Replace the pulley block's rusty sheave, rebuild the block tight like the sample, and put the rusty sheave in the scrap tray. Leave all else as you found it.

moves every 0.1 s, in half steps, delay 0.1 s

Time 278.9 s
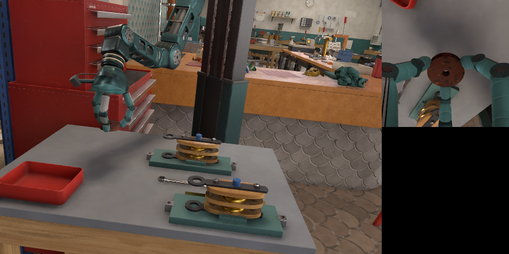C519 R450573456500600500506500600049t500468652i529517652m472516652e481532531

R472498537500508500500i470488487m529489487 B510500522
R472500535500508500500i470488486m529489487 B509500522
R474498533500508500500i470488486m529489487 B509500521
R476498533502510500500i470488486m529489487 B508500520
R476498533502510500500i470488486m529489487 B508500518
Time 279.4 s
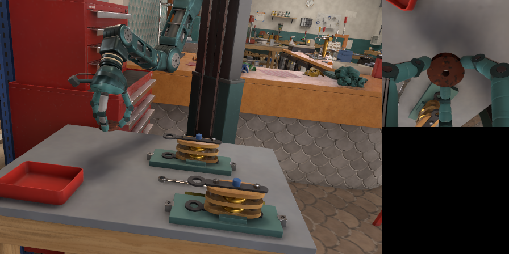C519 R449573457500600500506500600049t500468652i529517652m472516652e480535530

R475498529500508500500i470488486m529489487 B507500518
R477500529500508500500i470488486m529489487 B507500517
R479500527500506500500i470488486m530489487 B507500515
R479498527500506500500i470488486m530489487 B506500513
R480498522500506500500i470488486m530489487 B505500513
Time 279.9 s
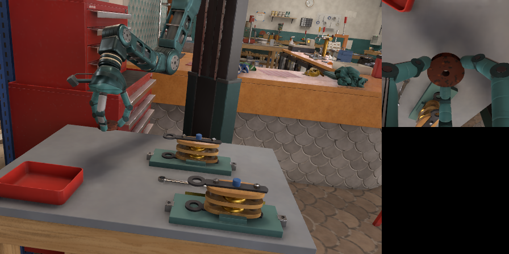C519 R448573457500600500507500600049t500468652i529517652m472516652e479536530

R482498520500506500500i470488486m530489487 B505500512
R486498520500506502500t500520492i469488486m530489487 B505500510
R486498516i469488486m530489487 B504500508
R485498514500504500500i469488486m530489486 B503500507
R487498514500504500500i469488486m530489486 B502500505
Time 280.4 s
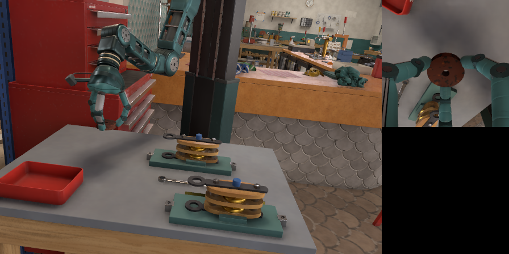C519 R447573458500600500508500600049t500468652i529517652m472516652e479537530

R491498511500504500500i469488486m530489486 B501500504
R493498509i469488486m530489487
R493498505i469488486m530489487
R494498505500502500500i469488486m530489486
R494498503i469488486m530489486
